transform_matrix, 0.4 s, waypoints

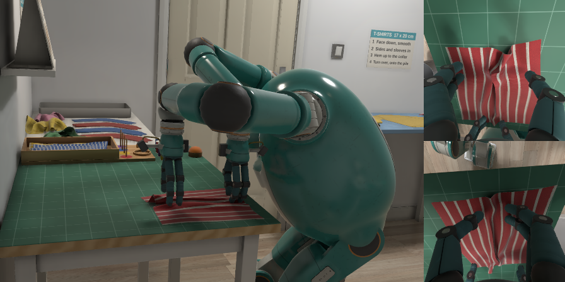R 224 204 28, 2 1 -100, -32 95 0, 36, tips 0 -27 145, 12 26 146, -12 26 147. L 384 254 39, -1 10 -99, 29 -95 -10, 110, tips 0 64 146, 12 -62 147, -12 -63 147. Base. Camera 294 1308 412, -1 -98 -22, -100 -1 6
right matrix: -0.948 -0.319 0.016 0.224 -0.319 0.948 0.010 0.204 -0.019 0.005 -1.000 0.028; gripper: 0.036; thumb: 0.000 -0.027 0.145; index: 0.012 0.026 0.146; middle: -0.012 0.026 0.147
left matrix: 0.958 0.287 -0.006 0.384 0.286 -0.953 0.101 0.254 0.024 -0.098 -0.995 0.039; gripper: 0.110; thumb: 0.000 0.064 0.146; index: 0.012 -0.062 0.147; middle: -0.012 -0.063 0.147
base: 0.000 0.000 0.000

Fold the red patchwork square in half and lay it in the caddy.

right matrix: -0.945 -0.327 0.016 0.225 -0.327 0.945 0.010 0.203 -0.019 0.005 -1.000 0.025; gripper: 0.037; thumb: 0.000 -0.028 0.145
left matrix: 0.958 0.285 -0.019 0.387 0.285 -0.950 0.127 0.254 0.018 -0.128 -0.992 0.039
